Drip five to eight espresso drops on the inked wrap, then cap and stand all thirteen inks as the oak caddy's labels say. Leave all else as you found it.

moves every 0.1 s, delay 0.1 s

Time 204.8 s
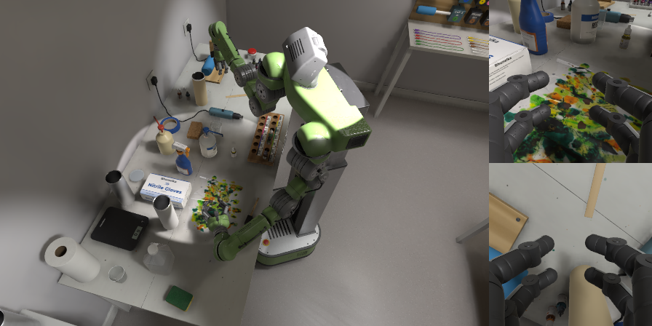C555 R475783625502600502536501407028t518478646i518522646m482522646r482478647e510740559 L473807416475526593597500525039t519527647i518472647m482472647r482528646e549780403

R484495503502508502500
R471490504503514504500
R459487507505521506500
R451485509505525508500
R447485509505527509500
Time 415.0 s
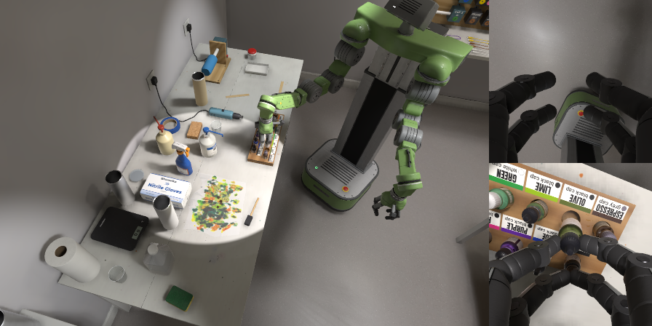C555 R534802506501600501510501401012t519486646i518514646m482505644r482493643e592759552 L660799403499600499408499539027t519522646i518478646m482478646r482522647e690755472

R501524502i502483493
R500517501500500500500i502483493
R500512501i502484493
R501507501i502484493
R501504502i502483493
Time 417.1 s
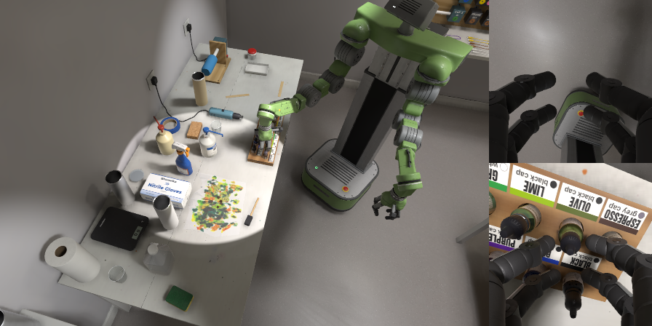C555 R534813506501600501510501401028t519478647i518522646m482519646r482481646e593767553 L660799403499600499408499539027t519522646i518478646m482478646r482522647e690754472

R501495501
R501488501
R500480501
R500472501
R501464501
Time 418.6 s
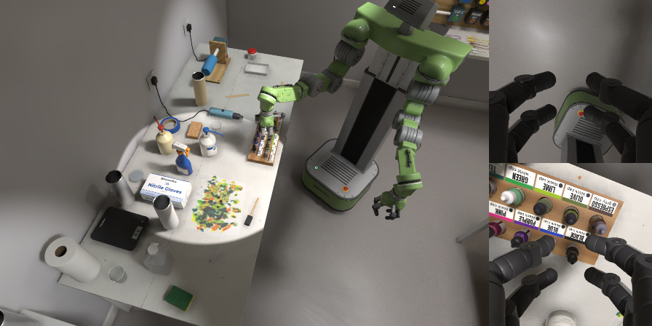C555 R534788506501600501510501401027t519478647i518522646m482522647r482478646e591748552 L660799403499600499408499539027t519522646i518478646m482478646r482522647e690754472

hold
hold
hold
hold
hold
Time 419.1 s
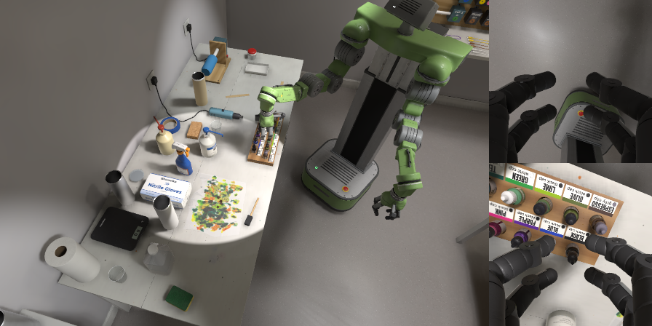C555 R534788506501600501510501401027t519478647i518522646m482522647r482478646e591748552 L660799403499600499408499539027t519522646i518478646m482478646r482522647e690755472

done
